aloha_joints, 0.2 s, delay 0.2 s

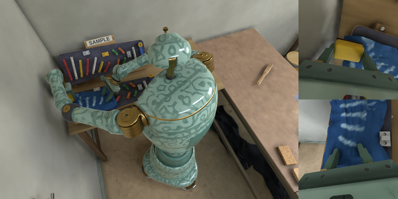R joints 76 5 -87 84 85 -53 11, 465 176 89, 10 68 -73, 99 -16 -2, 53. L joints 85 35 -76 51 109 -108 24, 624 364 99, 0 5 -100, -41 -91 -5, 72. Torso joints 299. Base. Camera -275 400 1120, 43 -34 -84, -68 -74 -5
[1.486, 0.614, -1.318, 0.883, 1.901, -1.877, 0.421, 0.65, 1.326, 0.089, -1.518, 1.467, 1.476, -0.928, 0.194, 0.49, 0.299, 0.000, 0.000, 0.000]

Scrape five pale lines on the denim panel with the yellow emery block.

[1.512, 0.622, -1.325, 0.900, 1.894, -1.911, 0.453, 0.56, 1.317, 0.073, -1.540, 1.425, 1.519, -0.957, 0.183, 0.49, 0.298, 0.000, 0.000, 0.001]
